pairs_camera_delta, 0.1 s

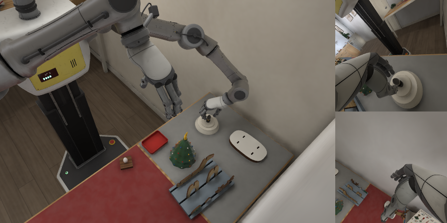R -18 -41 621, -2 62 78, 67 59 -45, 104, tips 9 -10 133, 25 112 135, 7 113 135, -11 113 131. L 225 15 1282, -1 63 77, 100 6 -3, 34, tips 14 -26 134, 25 -75 135, 6 -76 135, -11 -76 132. Base. Camera 1111, 2 -62 -78

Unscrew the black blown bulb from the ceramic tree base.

R: position x=+0 y=-1 z=+0 | L: position x=+0 y=+1 z=+1 rotation rx=+0.5 ry=+16.9 rz=+21.7 grip=-1 thumb thumb_x=+0 thumb_y=+0 thumb_z=+0 index index_x=+0 index_y=+0 index_z=+0 middle middle_x=+0 middle_y=+0 middle_z=+0 ring ring_x=+0 ring_y=+0 ring_z=+0 | base forward=+0 left=+0 turn_left=+0.0
